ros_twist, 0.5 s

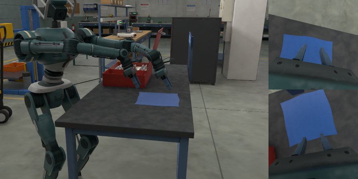R 535 221 85, 42 23 -88, 50 -86 1, 46. L 695 324 85, 43 25 -87, 51 -86 0, 46. Base. Camera 1518 -938 503, -63 72 -28, 75 66 1

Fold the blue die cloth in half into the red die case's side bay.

right_twist: {linear: {x: 0.005, y: 0.005, z: -0.002}, angular: {x: 0.01, y: -0.02, z: -0.01}}
right_gripper: {position: 0.046}
left_twist: {linear: {x: 0.004, y: 0.005, z: -0.003}, angular: {x: 0.00, y: -0.01, z: 0.00}}
left_gripper: {position: 0.046}
cmd_vel: {linear: {x: 0.000, y: 0.000}, angular: {z: 0.000}}
